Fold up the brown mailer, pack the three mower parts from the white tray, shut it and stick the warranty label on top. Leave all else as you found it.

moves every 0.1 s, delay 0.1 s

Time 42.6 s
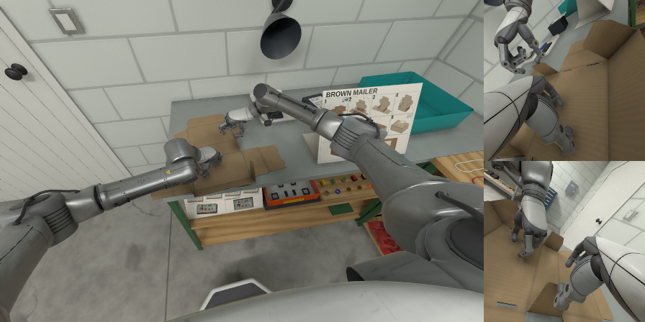C552 R485650401472596499404472499024t516525621i516582623m507547580r489543572e572590336 L470665369500600501440501420028t515480622i516418623m507453580r489457572e390602289 E487551

R481525494t499494502e479510498 Li500498502
R483526495t499496501e477511497
R488520496t499497500 Lt499503503
R495509498 Li500498503
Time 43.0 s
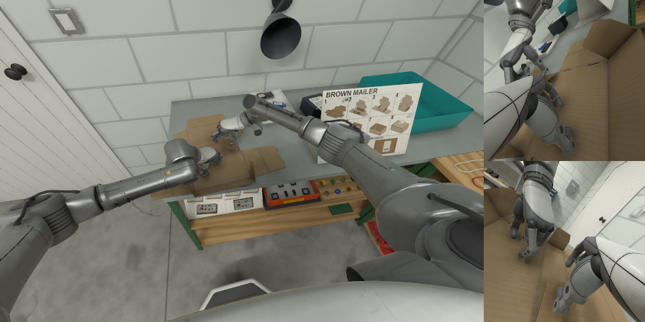C552 R478659399471596499404471499029t514519623i516582623m507547580r489543572e564594335 L470665369501600501440501420028t515480621i516418623m507453580r489457572e390603289 E487551

R506490501
R518471505
R531464508t500500499
R540469510t500501499
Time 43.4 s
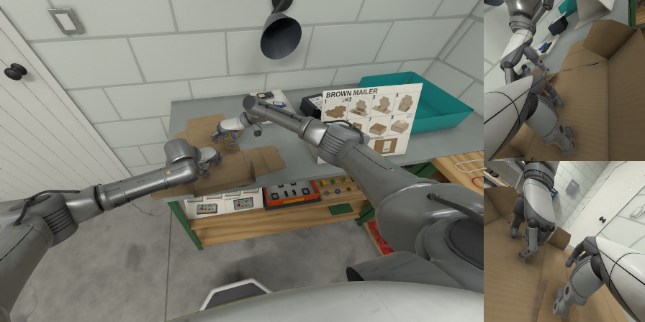C552 R484651401471596500404471499030t514518623i516582623m507547580r489543572e572591335 L470665369501600501440501420028t515480622i516418623m507453580r489457572e390603289 E487551

R545481504500504500500t500502499e539489495
R547492494500510500500e552494486
R547502483499514500500t500501500e559499477
R545507476499516501500e559499471
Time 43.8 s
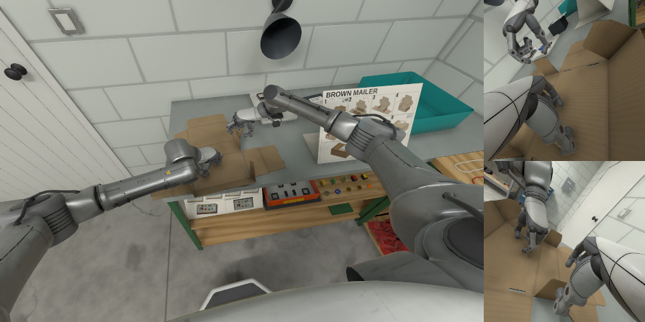C552 R502646400472596503405472509029t515519622i516582623m507547580r489543572e594587329 L470665369501600501440501420028t515480622i516418623m507453580r489457572e390603288 E487551

R544511476500516501500
R545513479500513500500
R546516485499510500500 Li500497503
R547517491499507500500
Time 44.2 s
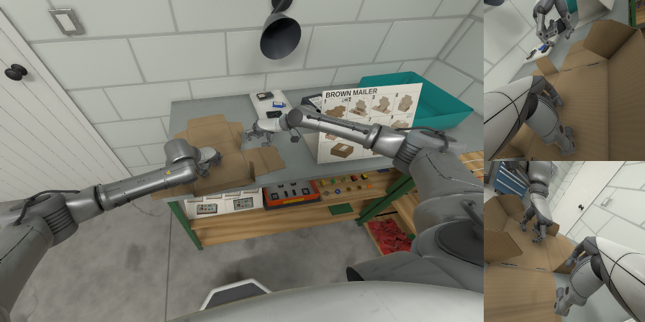C552 R523652390473596509409471531029t515520622i516582623m507547580r489543572e614586316 L469665369501600501440501420028t515480622i516418623m507453580r489457572e390603289 E487551

R548518494500505500500
R548518495500504500500e519501480
R535514496500503500500
R515506499
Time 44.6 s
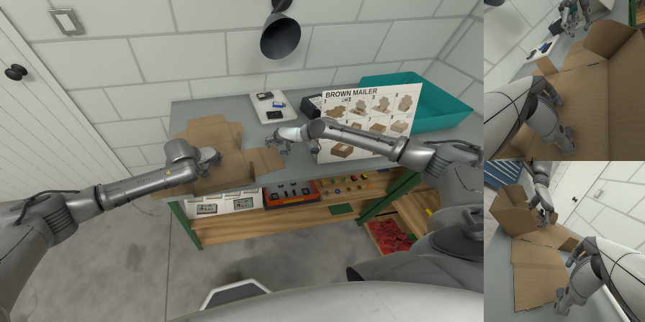C552 R541658388473596511411471536029t515520622i516582623m507547580r489543572e623586307 L469665369501600501440501420028t515480622i516419624m507453580r489457572e390603289 E487551

hold
Li500496502
R499499500
hold
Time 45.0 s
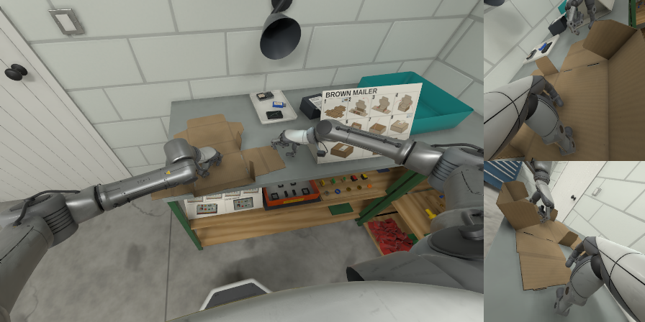C552 R543659388473596511412471537029t515520622i516582623m507547580r489543572e623587307 L469665369500600501440501420028t515480622i516419623m507453580r489457572e390603289 E487551

hold
R499499500
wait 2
R499500499
R497506499
R494512499 Lt500502502i500496502
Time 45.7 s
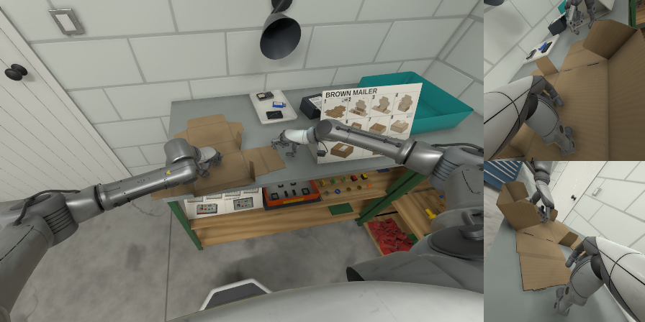C552 R543660388473596511412471537029t515520622i516582623m507547580r489543572e623587307 L469665369500600501440501420028t515480622i516418623m507453580r489457572e390602289 E487551

R491512498
R490509497
R489504497
R489501497
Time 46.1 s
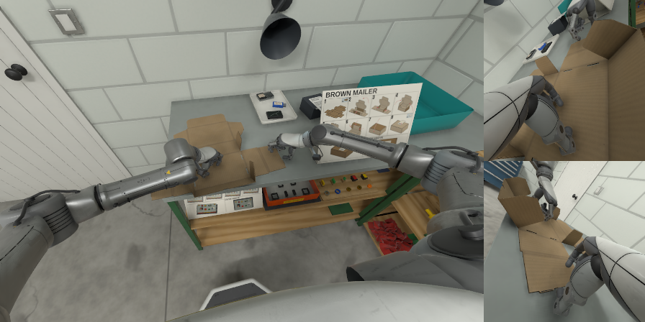C552 R539664387473596511412471537029t515520622i516582623m507547580r489543572e620590307 L469665369500600501440501420028t515480622i516418623m507453580r489457572e390602289 E487551

hold
R496500498 Li500496503
Rt501504500
Rt501505500
R498500498t501506499
R498495498t501507499 Li500495503
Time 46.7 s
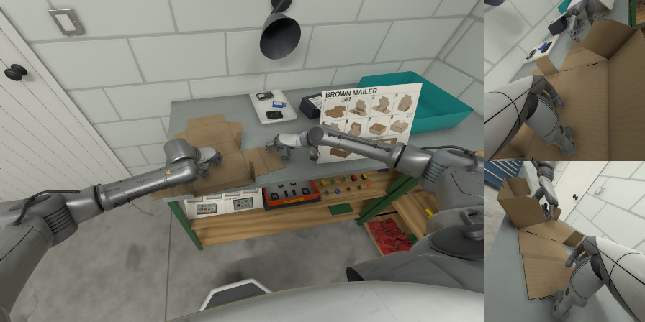C552 R538663387473596511411471536032t514516623i516582623m507547580r489543572e620589308 L469665369500600501440501420028t515481622i516419623m507453580r489457572e390603289 E487551

R498490498t501508499
R496487497500498500500
R495486497500496500500t501508499
R492485496499494501500t502509499
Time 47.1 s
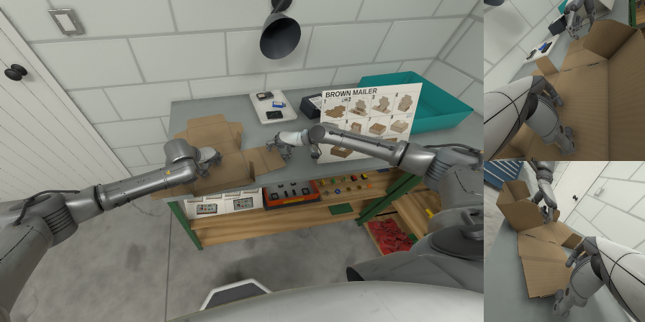C552 R538659386473596511410471534032t514517622i516582623m507547580r489543572e621587308 L469665369500600501440501420028t515481622i516419623m507453580r489457572e389603289 E487551

R490484495499493501500
R487483493499491500500t502510499e496494508
R484483493499490500500t502510499e494494509
R481485492499490501500t502510499e492498509
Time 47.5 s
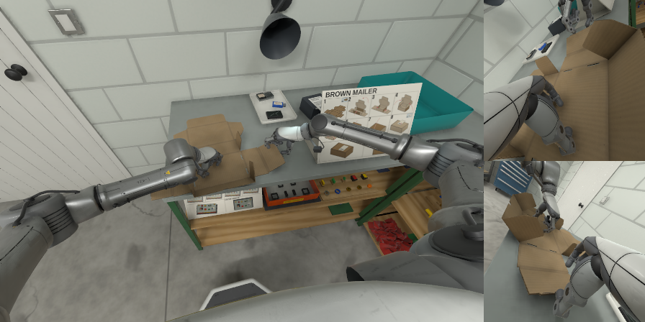C552 R534652385473596507407472523030t514518622i516582623m507547580r489543572e620584311 L469665369500600501440501420028t515480622i516419623m507453580r489457572e389602289 E487551

R479488491500490501500t502510499 Li500494503
R478491491500490501500
R477494491499490501500
R477498491499491501500
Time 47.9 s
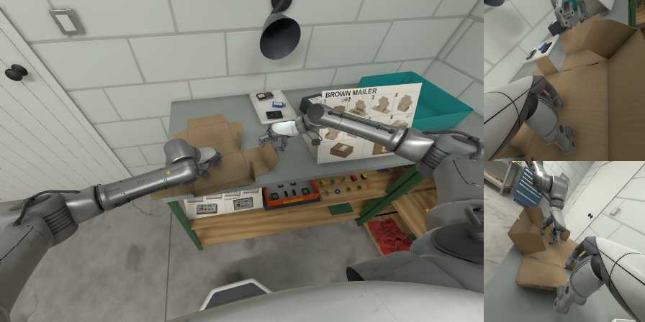C552 R526646381471596503405471508022t516526620i516582623m507547580r489543572e616584315 L469665369501600501440501420028t515480622i516418623m507453580r489457572e390603289 E487551

R477501491500492500500t500500501
R478505492500494500500t499498502
R480509493t499495502 Li500495503
R486513495t499493503
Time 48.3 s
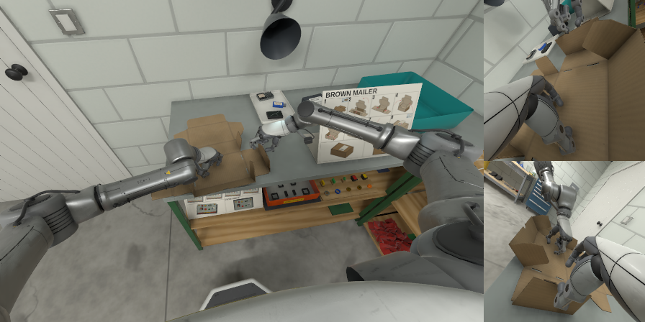C552 R518646378471596500404471500019t516529620i516582623m507547580r489543572e612587318 L469665369501600501440501420028t515480622i516418623m507453580r489457572e390603289 E487551

R492516497t498490503
R497513499t498490502
Rt499495501
hold
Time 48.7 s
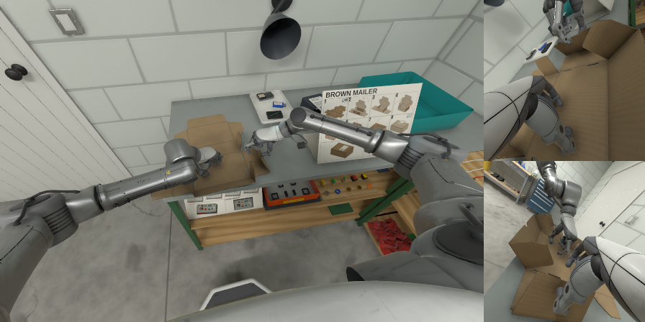C552 R515651377471596500404471500031t514518623i516582623m507547580r489543572e610589318 L469665369501600501440501420028t515480622i516418623m507453580r489457572e390603289 E487551

Rt500499500
hold
Rt500501499
Rt500502499
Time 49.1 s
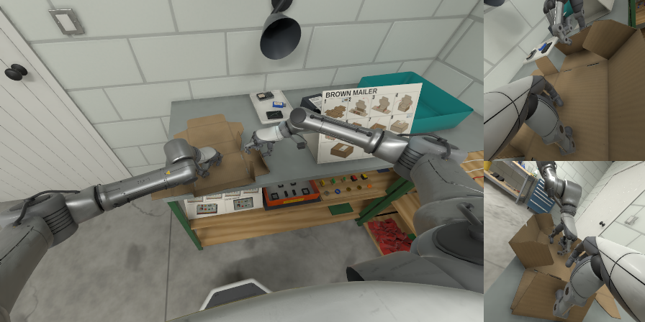C552 R515651377471596500404471500032t514516623i516582623m507547580r489543572e610589318 L469665369501600501440501420028t515480622i516418623m507453580r489457572e390603289 E487551

R500500499500499500500t500501500i500499500
R502500500500498498500i500495500
R503501500500498497500e498494505
R504501501500498496500t500501500i500495500
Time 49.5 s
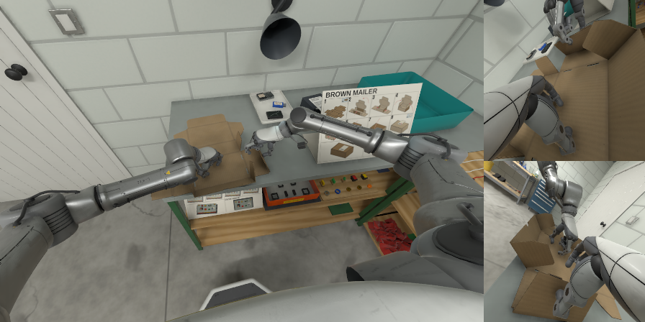C552 R516651377473596499404473498030t514516623i517578623m507547580r489543572e610588319 L469665369501600501440501420028t515480622i516418623m507453580r489457572e390603289 E487551

R504500501500498496500i500495500
R504500501500497496500i500495500
R505500501501497495500i500495500
R504501501501498495500i500495500
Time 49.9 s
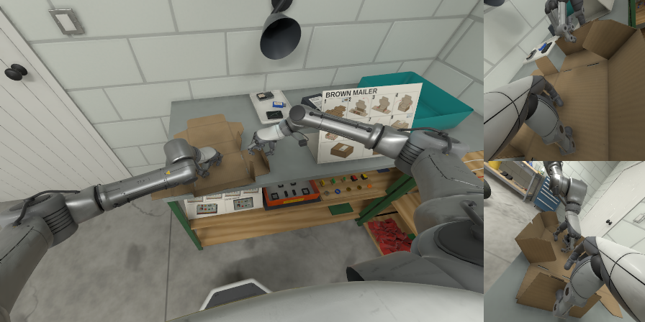C552 R518651378479598499403478494027t514516623i517573623m507547580r489543572e609585320 L469665369501600501440501420028t515480622i516418623m507453580r489457572e390603289 E487551

R504501500500498496500i500495500
R505501500500497496500i500495500
R505500501500497495500i500495500
R505500501500497495500i500495500
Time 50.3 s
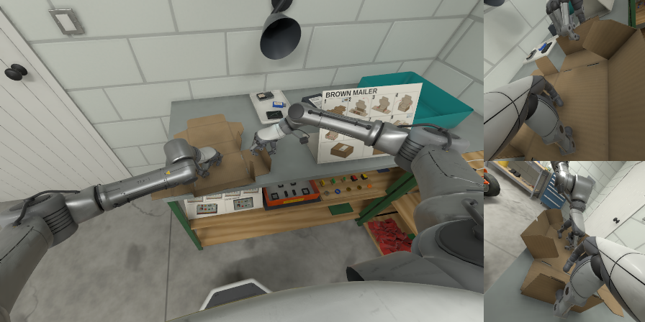C552 R520652378485599499402485490024t514517623i518567624m507547580r489543572e609584322 L469665369501600501440501420028t515480622i516418623m507453580r489457572e390603289 E487551

R504500501501498496500i501495500
R504501500501498496500i501495500
R505500500500497495500i501495500
R505500501500497495500i500495500
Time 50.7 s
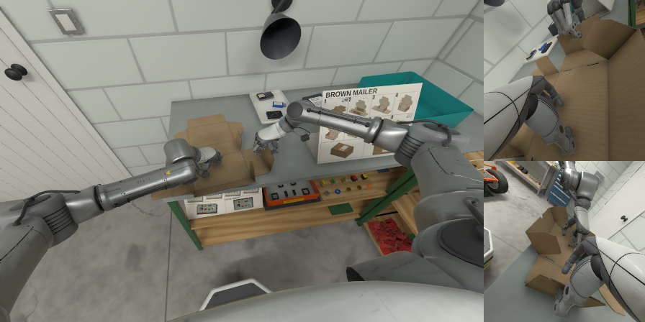C552 R523652378492600499401492487021t514517623i519562624m507547580r489543572e608582323 L469665369501600501440501420028t515480622i516418623m507453580r489457572e390603289 E487551

R504500501500498496500t500501500i500495499
R502501500500499497500t500505499i500498498
R501500500t501511498i502493495m500500498r500500497
Rt502518496i503487492m500500496
